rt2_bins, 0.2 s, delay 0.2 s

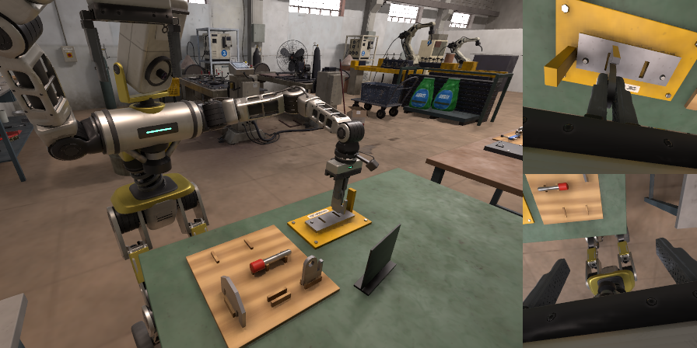R 392 -98 491, 0 0 -100, 0 -100 0, 110. L 481 420 105, 0 0 -100, -14 -99 0, 8. Base. Camera 891 -241 534, -70 57 -44, 63 78 2

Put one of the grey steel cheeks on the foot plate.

0 128 128 128 128 128 128 0 128 128 127 128 128 128 255 128 128 128
